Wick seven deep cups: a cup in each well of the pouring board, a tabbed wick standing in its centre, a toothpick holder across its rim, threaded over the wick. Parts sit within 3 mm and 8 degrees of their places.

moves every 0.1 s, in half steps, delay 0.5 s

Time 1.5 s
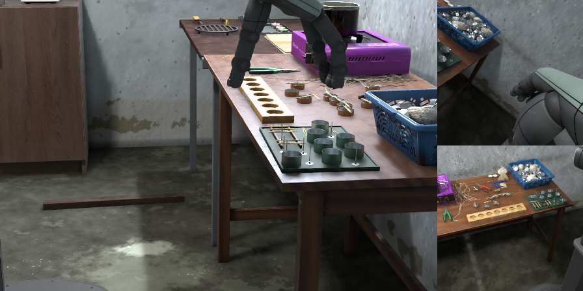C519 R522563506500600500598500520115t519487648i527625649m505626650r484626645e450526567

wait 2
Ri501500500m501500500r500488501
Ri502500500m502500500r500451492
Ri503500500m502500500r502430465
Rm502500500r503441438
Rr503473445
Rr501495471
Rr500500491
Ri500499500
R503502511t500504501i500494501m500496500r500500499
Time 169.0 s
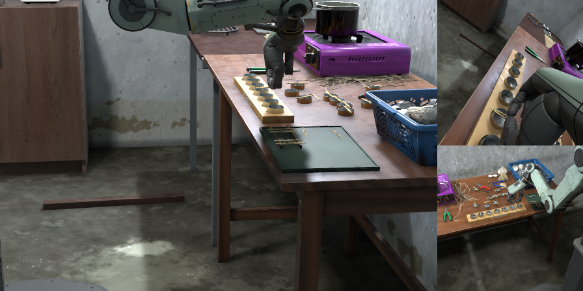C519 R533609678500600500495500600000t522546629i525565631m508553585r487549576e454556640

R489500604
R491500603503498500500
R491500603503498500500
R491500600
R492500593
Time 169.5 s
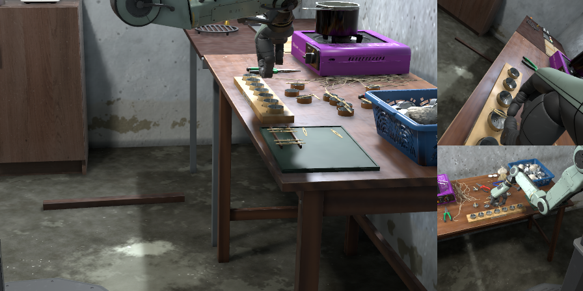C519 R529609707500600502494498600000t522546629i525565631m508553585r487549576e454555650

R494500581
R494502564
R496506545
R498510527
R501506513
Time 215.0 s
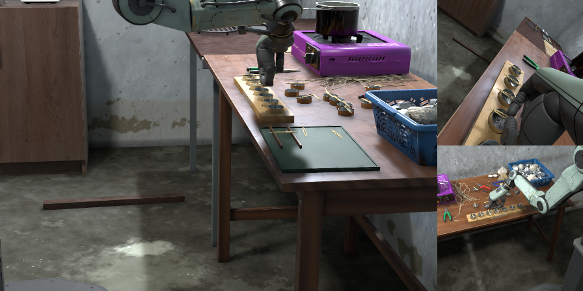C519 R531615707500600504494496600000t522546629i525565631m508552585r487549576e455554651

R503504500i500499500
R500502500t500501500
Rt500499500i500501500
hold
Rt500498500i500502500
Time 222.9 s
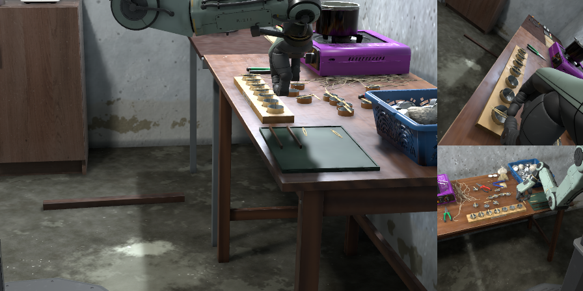C519 R535609662499600502493498600000t522546629i525565631m508552585r487549576e457554634

R498508547503500500500
R499510528
R498508513
R500502503501500499500
hold
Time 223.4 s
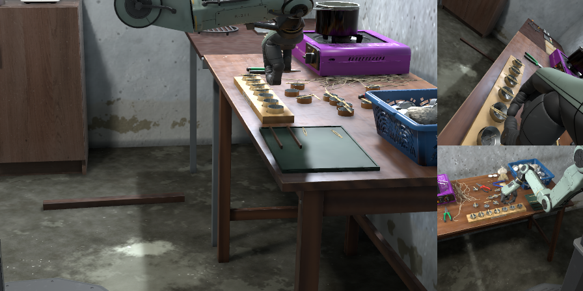C519 R533610688499600503491497600000t522546629i525565631m508552585r487549576e456554643

hold
R500506500
R500512500
R499514499
R499512499
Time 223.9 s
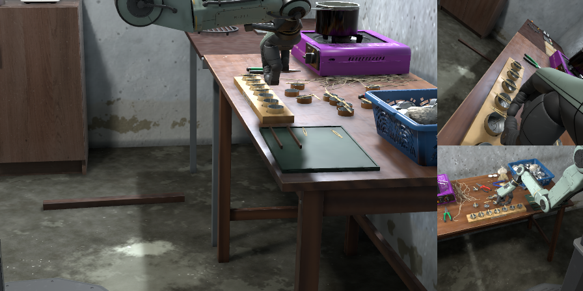C519 R533611694499600504491496600000t522546629i525565631m508552585r487549576e456554646

R500510500
R500506500
R500504500
R500504500
hold
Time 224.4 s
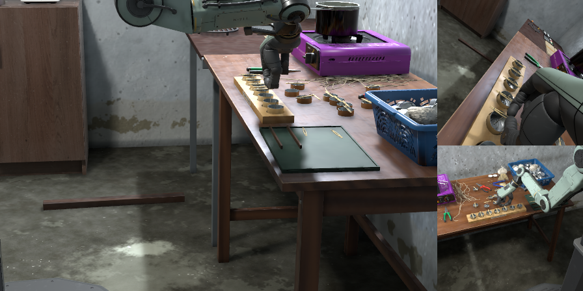C519 R532614693499600504491496599000t522546629i525565631m508552585r487549576e456554646

hold
hold
R500502500
R500504500
R500508500
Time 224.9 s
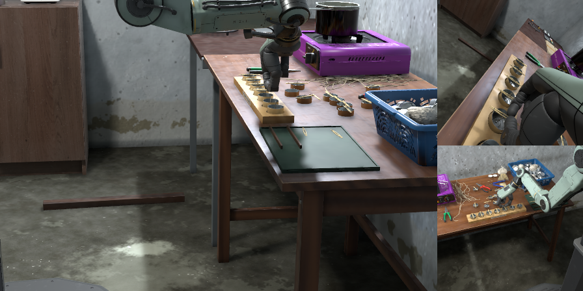C519 R533615693499600504491496599000t522546629i525565631m508552585r487549576e456554646

R500508500
R500508500
R503506500
R503504500t501501499r500500499
R500502500t500501500i500499500
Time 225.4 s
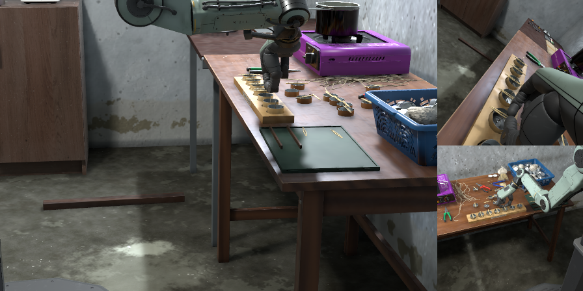C519 R533616693499600504491496599000t522546629i525565631m508552585r487549576e456554646

Rt500499500i500501500r500500501
Rr500500501
Rt500498500i500502500
Rt500496500i499505500m500500502r500500501
Rt500497500m500500503r500500502
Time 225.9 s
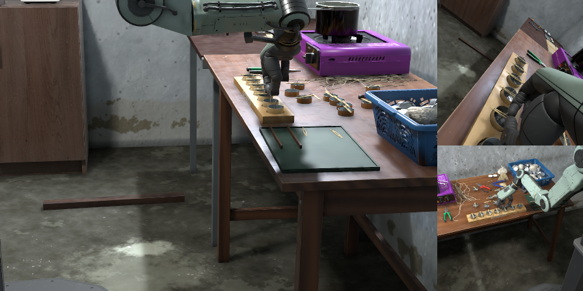C519 R533618693499600504491496599000t522546629i525565631m508552585r487549576e457554646

Rt500499500r500499502
Rm500500502
Rr500500501
hold
Rm500500501
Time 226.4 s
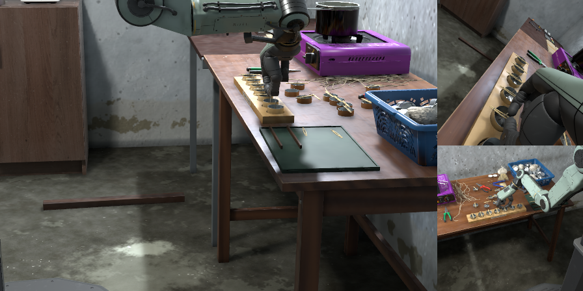C519 R533618693500600504491496599000t522543629i524568631m508552586r487549577e457554646

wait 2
R500496500
R500492500i500500499
R500486500
R502478496t500498500i500501500
R506470480500502500500t500495500i499505500
R512470463500506500500t500491501i499508500
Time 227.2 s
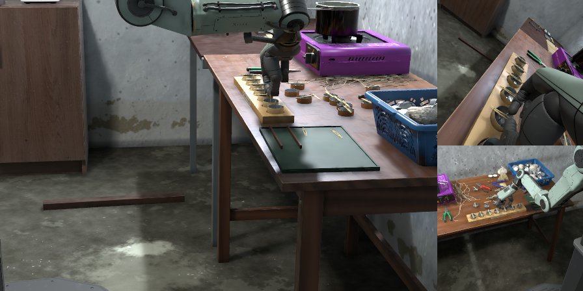C519 R533618693499600504491496599000t522543629i524570631m508552589r487549579e457554646

R518480449497518500500t501490501i499510500
R520492442494530500500t501490501i499510500
R517498445493536501500t500490500i499511500
R517498451493536501500t498489503i498511504
R516500456493536501500t497488509i497511509
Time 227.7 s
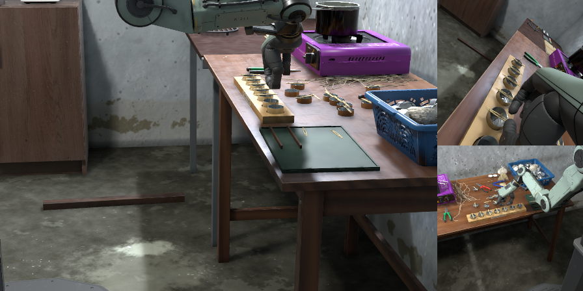C519 R534612691500600504492496600004t522540629i524573631m508552589r487549579e457554645

R516500459493536501500t497489514i498508513
R515500461493534501500t499491514i499506514
R512502461494534503500t501495509i500502509
R512500463494536503500i500503505
R513500465494536503500t502500501
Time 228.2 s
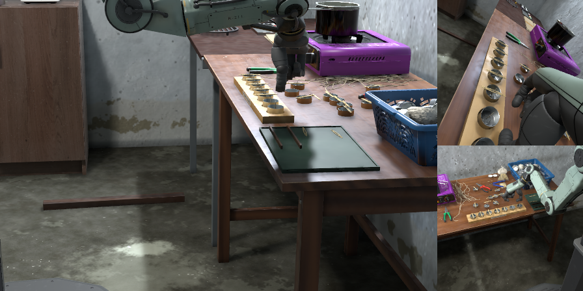C519 R539610676500600499522501598030t521523631i521591633m508552589r487549579e452557640

R514500462494534503500t501499501
R514500462494534503500t501498501
R515500464494536503500t498499501
R515500464496536504500
R514500462496534504500t498500500
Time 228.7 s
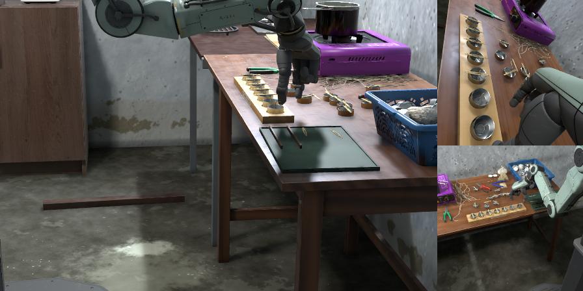C519 R543610665496600495554507584045t521512648i520601650m508552589r487549579e448559638

R515498461496534504500
R516498456496536504500
R517500454496536504500
R517502451497534506500
R518500447497532506500
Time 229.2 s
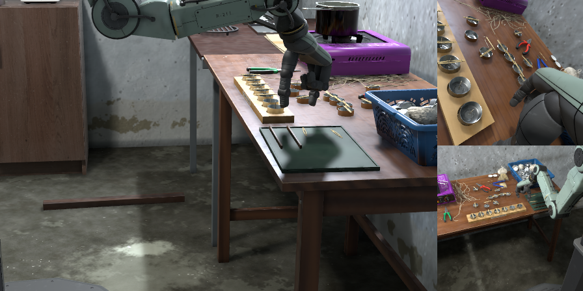C519 R547610654489599493579513561047t520511649i520601650m508552589r487549579e447559637

R521500444497528506500
R520502445498520504500
R515508455499510501500
R509508472
R505506487
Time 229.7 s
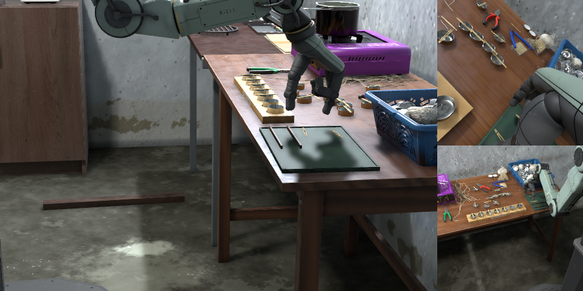C519 R551610641482598495593519531047t519510649i520601650m508552589r487549579e449558635

hold
R500500500
hold
hold
R499510501
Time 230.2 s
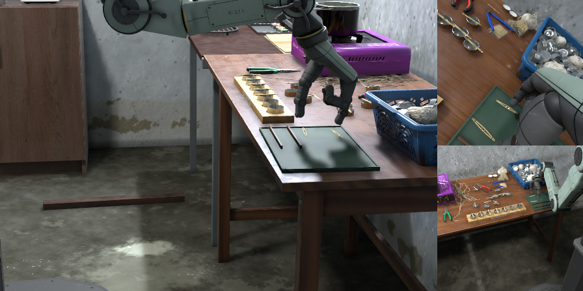C519 R555612630479598497596521518047t519510649i520601650m508552589r487549579e454556632

R499518501
R499520501
R500516500
R500512500
R500508500
R497504500
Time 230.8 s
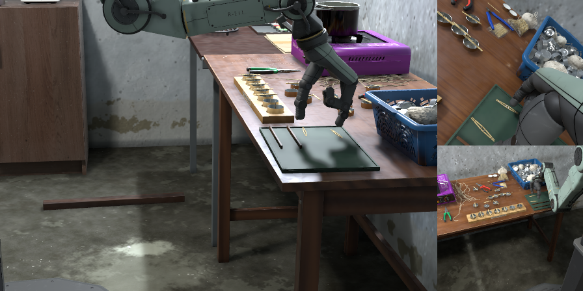C519 R555613630479598496596521518047t519510649i520601650m508552589r487549579e454556632

R492502500
R487502498
R486500497
R493498498i500500499
R501492501t500501499i500500499
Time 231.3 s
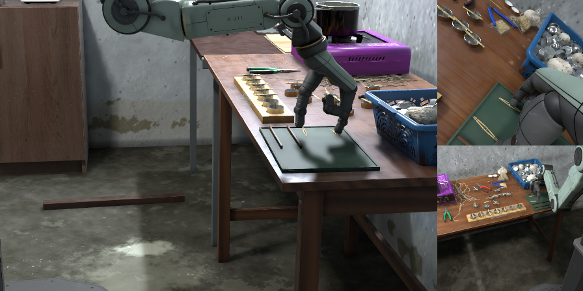C519 R555616630480598496596521518047t519510649i520601650m508552589r487549579e454556632

R507488502t501504494i500497494
R510488502t501509486i500493489
R514492500500500497500t502510481i502491484
R517498498502500496500t502509486i503491486
R518500496503500492500t501508493i502491492
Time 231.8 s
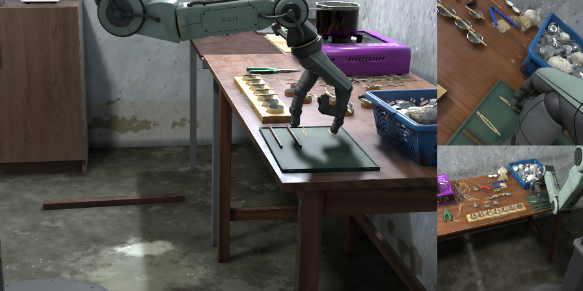C519 R553616629480598496596521518047t519510649i520601650m508552589r487549579e451557632

R520500495503500486500t500509498i501491497
R518502496503500483500t500508500i501490500
R517504498502500482500i501490500
R514508497502500482500t500504500i501489500
R513512496503500483500t500506500i500495500
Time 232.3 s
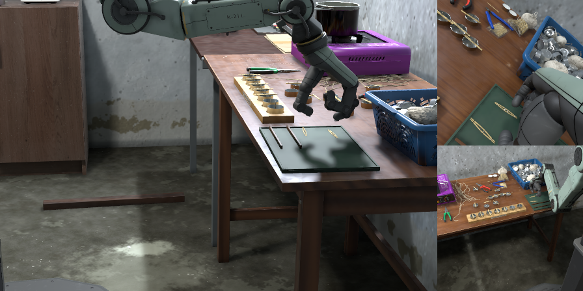C519 R557614629482598497596519519027t522524630i522589631m508552589r487549579e454556631

R509516497503500486500t500507499i500495500
R504516499502502490500t500506500i500499500
R501514499500502494500t500497499i500497499m500500499r500500499
R501510501500500497500t500497500i500499500m499500500r500500501
R501506501t500501500r500500501
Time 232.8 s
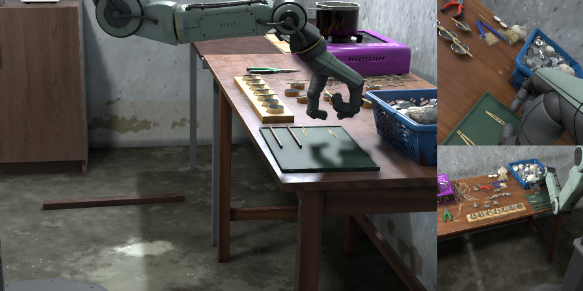C519 R562616629497600500598503519009t522534629i524573630m508552589r487549579e450557631

hold
Rt500504500
Rt500501499i500499499r500500499
R500502500t500501500i500499500
R499510499500506500500i500499500
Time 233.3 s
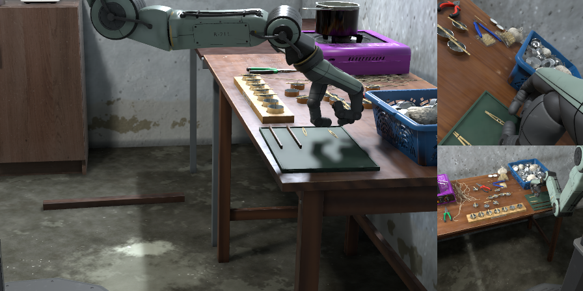C519 R564619628504600501598496518005t522537628i524570630m508552589r487549580e448559631

R497518500500510500500t500501500i500499500m500500498r500500498
R499520501t500502500i500501500m500501500r500500501
R500516500500502500500i500501500
R500510500r500500501
R500508500m500500501
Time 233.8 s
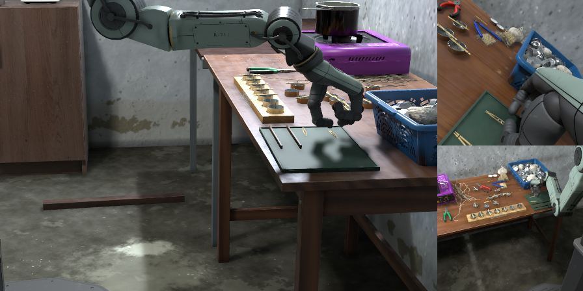C519 R564620628504600501598496518001t522541628i524570630m507552589r487549579e448559631

R500504500
hold
Rt500501500i500499500
Rt500504500i500495500
hold
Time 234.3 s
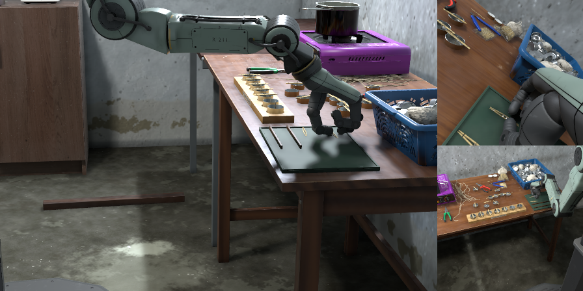C519 R563624628504600501599496514000t522543629i524571631m508553589r487549580e447559631

Rt500504500i500495500
Rt500503500i500495500
Rt500499500i500499500
Rt500500499i500499499m500500498r500500498
Rt500502499i500498499m500500497r500500497
Rm500500497r500500497
Rm500500497
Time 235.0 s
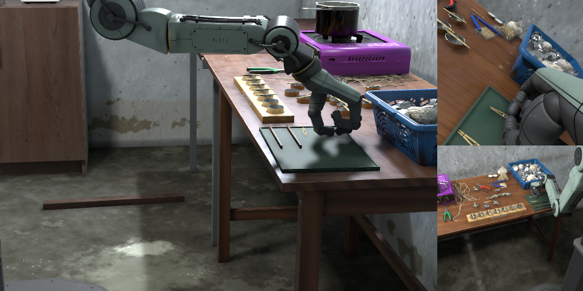C519 R564624628504600501599496514000t522546629i525566631m508553589r487549580e447559631

Rr500500499
Rr500500499
R500498500
R500492500
R500488500
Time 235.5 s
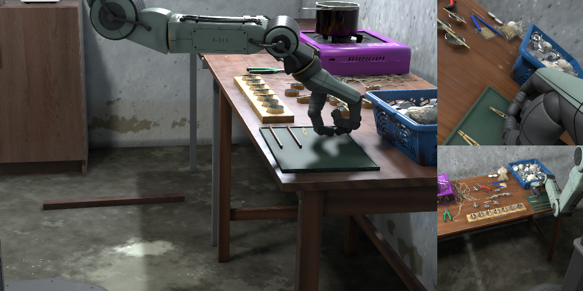C519 R564624628504600501599496514000t522546629i525565631m508553587r487549577e447559631

R500486500
R500486500
R500490500
R500496500
hold
hold
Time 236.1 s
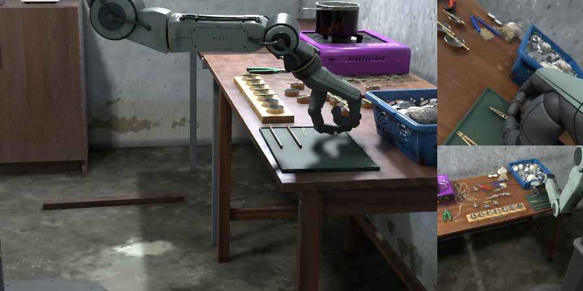C519 R563623628504600501599496514000t522546629i525565631m508553585r487549576e447559631

R500480500
R498462504500498500500
R493452515500488500500
R485454525500476500500
R481466535500468500500
R479484539500466500500
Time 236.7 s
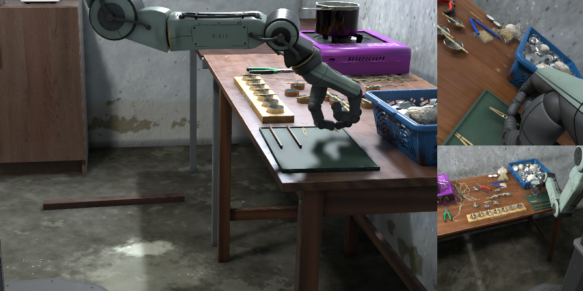C519 R563621628504600501599496514000t522546629i525565631m508553585r487549576e447559631

R479496539500464500500
R479500539501464501500
R481500535501466501500
R482500534501466501500
R482500534501466501500
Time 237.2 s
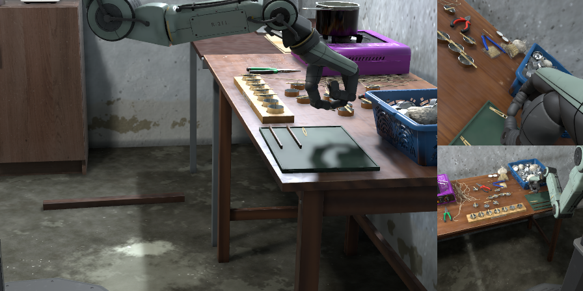C519 R560610634504600501596496529000t522546629i525565631m508553585r487549576e446560632

R484500532501466501500
R484500532501466501500
R482500531500466500500
R482502531500466500500
R484500532501466501500
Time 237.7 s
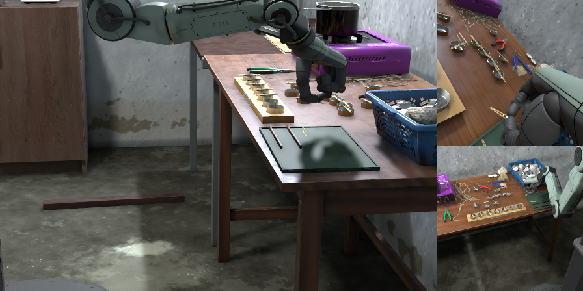C519 R555609644504600502580496559000t522546629i525565631m508553585r487549576e446559632

R484498532501466501500
R482500531501466501500
R482500534501466501500
R482500534500466500500
R481500535500466500500
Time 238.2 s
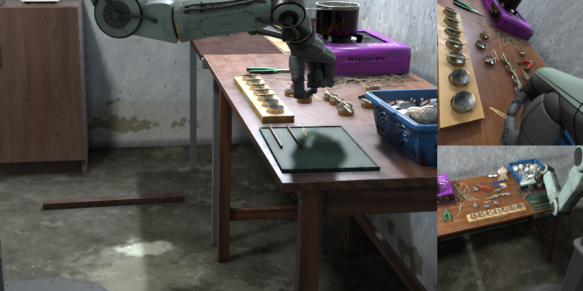C519 R550609653503600503557496582000t522546629i525565631m508553585r487549576e450558632

R479500539500466500500
R478500543501466501500
R475500546501468501500
R475500549500474500500
R475502549500482500500
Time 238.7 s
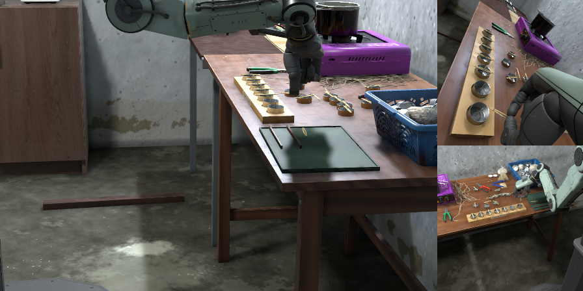C519 R545609662501600504527496596000t522546629i525565631m508553585r487549576e455555634

R479506536
R487508524501498501500
R494506511
hold
R500500500500500500500
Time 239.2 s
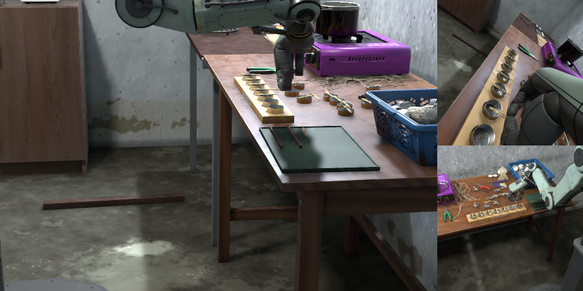C519 R538609674500600504496496600000t522546629i525565631m508553585r487549576e458554639

hold
R499502499
R499506499
R499512499
R500514500
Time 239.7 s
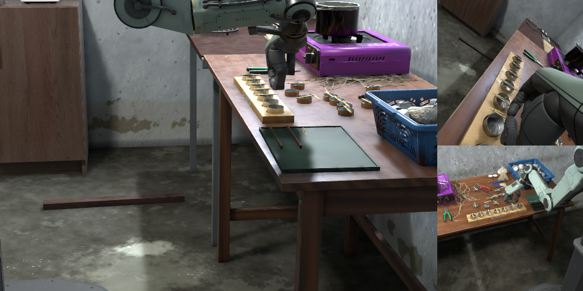C519 R535611680500600504492496600000t522546629i525565631m508553585r487549576e457554641

R500512500
R500510500
R500508500
R500506500
hold
R500502500
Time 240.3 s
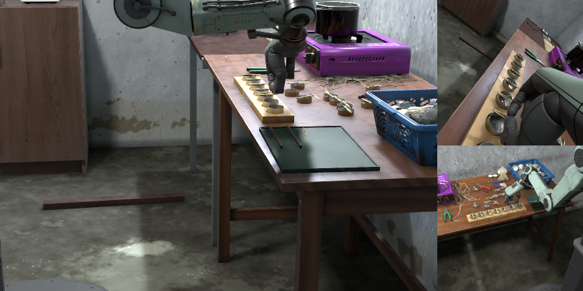C519 R535613680500600504492496600000t522546629i525565631m508553585r487549576e457554641

hold
hold
hold
R500504500
R500508500
